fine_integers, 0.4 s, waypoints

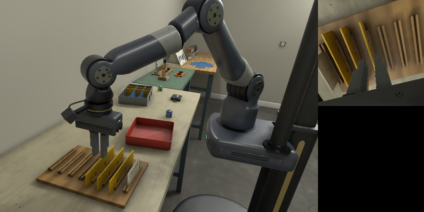R 473 420 84, 1 1 -100, 100 -5 1, 15. Base. Camera 231 855 421, 18 -91 -37, -97 -23 8
47337,41989,8448,22811,21592,215,1514,0,0,0

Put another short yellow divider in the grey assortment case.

47299,41793,4641,22819,21590,212,1514,0,-1,-1
